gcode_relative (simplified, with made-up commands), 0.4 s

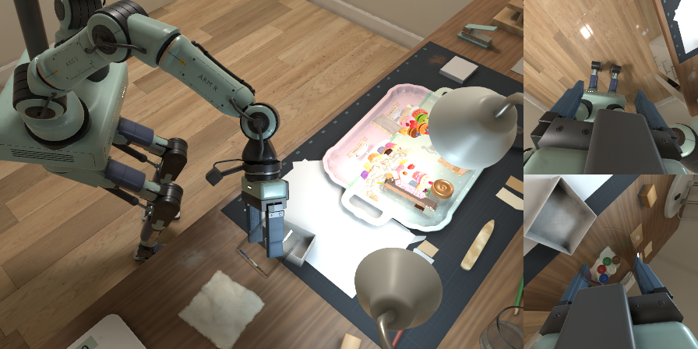R 421 -536 100, 2 -65 -76, 39 -69 61, 78. L 297 -18 366, 0 0 -100, 0 -100 0, 94. Camera 411 -936 798, 1 63 -78, 100 -2 0

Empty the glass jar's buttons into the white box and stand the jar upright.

T1 G91 G1 X5.7 Y9.1 Z-1.7 A-10.4 B10.7 C-1.0 S68.1
